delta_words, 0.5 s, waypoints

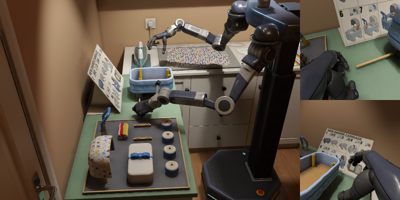R 19 752 1805, -26 79 -56, -90 -40 -15, 79, tips 15 0 125, 24 94 126, 6 94 125, -10 40 67, -22 39 60. L -71 957 1402, -2 87 50, 100 1 3, 20, tips 17 -23 106, 17 -71 107, 6 -44 74, -10 -40 66, -22 -39 59. Base. Camera 973, -2 53 85, 100 3 0

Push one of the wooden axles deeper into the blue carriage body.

R right 0 open 1t500500500i500500500m500500500r500500500l501500499 L right 4 down 2 away 1 tipaway 0 open 1t500500500m500500500r500500500l500499499 B500500500
